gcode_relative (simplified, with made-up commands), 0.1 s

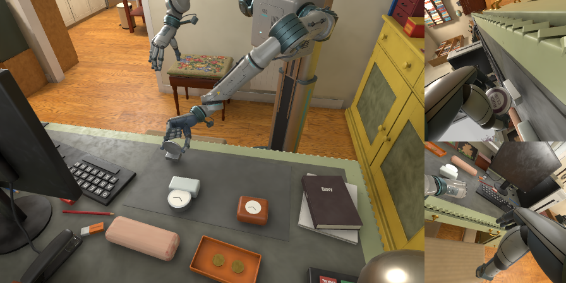R 580 -69 981, 0 0 -100, 93 37 0, 93, tips 15 -10 122, 21 103 119, 4 105 123, -13 105 119, -28 101 98. L 716 221 815, 64 67 -38, -72 69 0, 36, tips 15 -8 122, 16 -84 123, 7 -32 70, -8 -28 64, -17 -31 56. Camera 912 853 1410, -37 -65 -66, -86 51 -3

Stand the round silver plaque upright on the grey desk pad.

T1 G91 G1 X0.0 Y0.1 Z0.0
T2 G91 G1 X0.0 Y-0.2 Z-3.4 A1.1 B-1.1 C0.0 S20.9
